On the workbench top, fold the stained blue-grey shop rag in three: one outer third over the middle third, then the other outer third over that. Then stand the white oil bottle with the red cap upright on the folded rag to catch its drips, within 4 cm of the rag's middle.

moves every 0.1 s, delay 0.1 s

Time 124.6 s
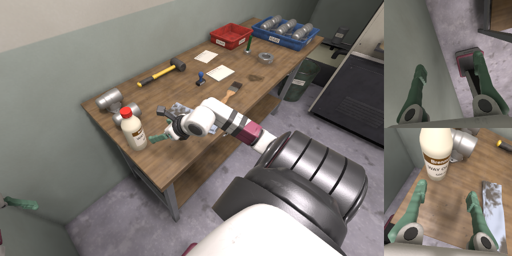C550 R469629356435565539552502585091e560606316 L371644283500600500569500572100e418593244

R482494493503494504500
R491497496501497502500
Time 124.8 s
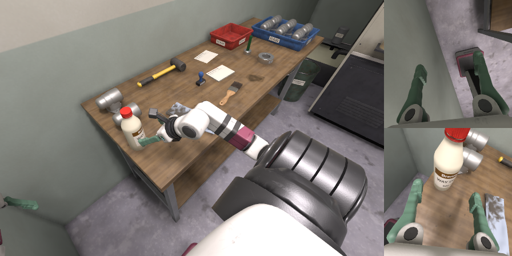C550 R461627353428558537545500589100e555610313 L371644283500600500569500572100e418593244

R498499499500499501500
hold
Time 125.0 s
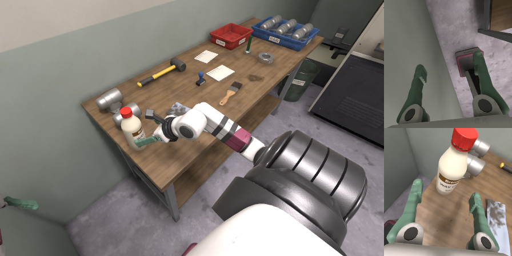C550 R459626353427558536544500590100e554610313 L371644283500600500569500572100e418593244

hold
R493502503
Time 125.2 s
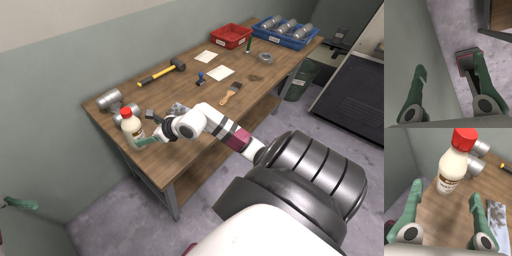C550 R459626353426557536544500590100e554610313 L371644283500600500569500572100e417593244

R484504508
R475506513
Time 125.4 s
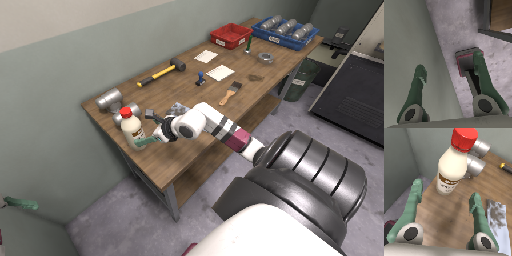C550 R458627353426557536544500590100e552611313 L371644283500600500569500572100e417593244

R469508515
R469506514
